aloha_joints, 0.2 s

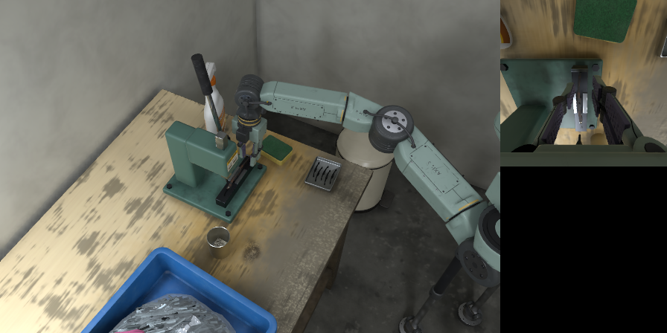R joints 79 104 -99 50 -71 90 106, 636 -539 93, 5 2 -100, -70 71 -3, 30. Torso joints 565. Camera 841 346 1212, -14 -60 -79, -96 27 -4
[1.380, 1.817, -1.724, 0.880, -1.246, 1.574, 1.850, 0.25, 0.565]

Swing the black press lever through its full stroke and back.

[1.556, 1.896, -1.675, 1.198, -1.249, 1.478, 1.990, 0.36, 0.565]
